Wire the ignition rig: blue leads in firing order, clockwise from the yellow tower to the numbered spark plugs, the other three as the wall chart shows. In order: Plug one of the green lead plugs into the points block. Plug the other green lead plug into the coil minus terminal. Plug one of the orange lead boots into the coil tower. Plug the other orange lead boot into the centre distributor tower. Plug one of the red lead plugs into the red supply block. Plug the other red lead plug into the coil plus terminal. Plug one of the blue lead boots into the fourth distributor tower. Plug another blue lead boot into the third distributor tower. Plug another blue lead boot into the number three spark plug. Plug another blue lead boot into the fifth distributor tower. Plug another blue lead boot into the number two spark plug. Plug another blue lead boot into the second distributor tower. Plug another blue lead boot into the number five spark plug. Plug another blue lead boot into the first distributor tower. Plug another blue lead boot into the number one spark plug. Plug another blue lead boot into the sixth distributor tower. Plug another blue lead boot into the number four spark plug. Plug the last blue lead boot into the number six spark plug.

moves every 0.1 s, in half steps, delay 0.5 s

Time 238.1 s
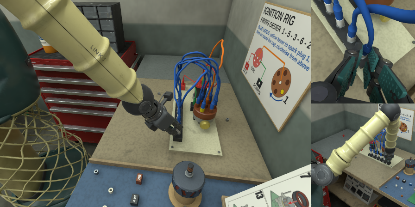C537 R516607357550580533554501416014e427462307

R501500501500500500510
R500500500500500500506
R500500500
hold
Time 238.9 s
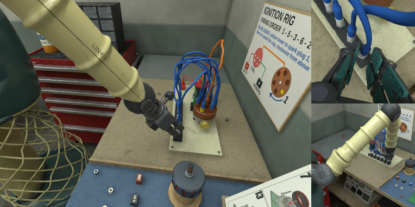C537 R516607357548582532554501416022e426462307

R472454503509520514500
R483464517513526518500
R493476527516528521500
R499480533514528523500
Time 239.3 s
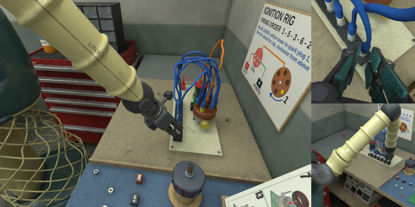C537 R514606355548582532554501416020e424461305

R499480535514528523500
R497480540513528521500
R497482542514528520500
R497482542514530523500
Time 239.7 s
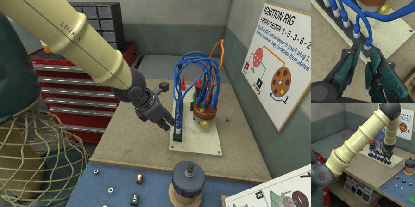C537 R508597356545584531541511410020e415455302

R499482541514530523500
R499482544513528521500
R496480544510528521500
R496478544510530521500
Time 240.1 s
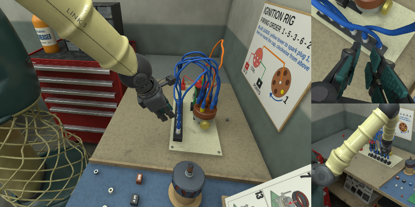C537 R508593363538587531518526405020e416454305

R497478545510530521503
R496478544507530521500
R497478545507530521500
R496478547506532520500
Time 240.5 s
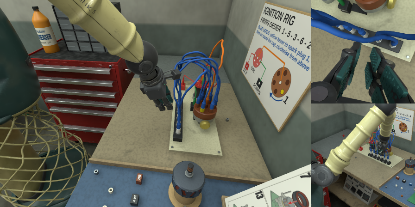C537 R507589372530589533492537407020e417451311

R496480547503532520503
R497480548501532518500
R496482550500534517500
R496482550499534516500
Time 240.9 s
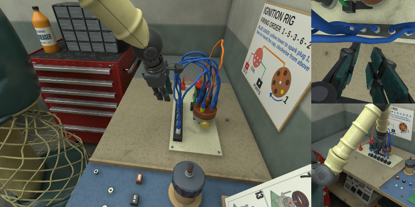C537 R507584381523592533465539415023e418447321

R497484551499536516504
R499488552497536514500
R499490552494536511500
R499492552493536510500e489490599
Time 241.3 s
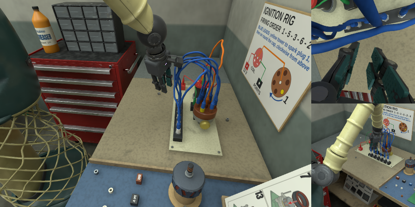C537 R506580392517594531441534427026e419442336

R499496549494536508503e489496593
R499502547496536507500
R499506544496536507500
R499508544496538507500
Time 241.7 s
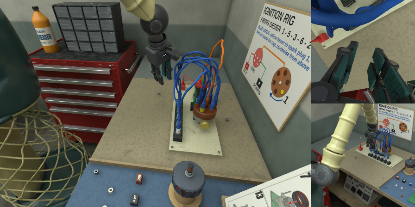C537 R505577403513596525420525446030e418438356

R499512541497538508504
R499516538497536508500
R500518534496536507500
R499522533496538507500
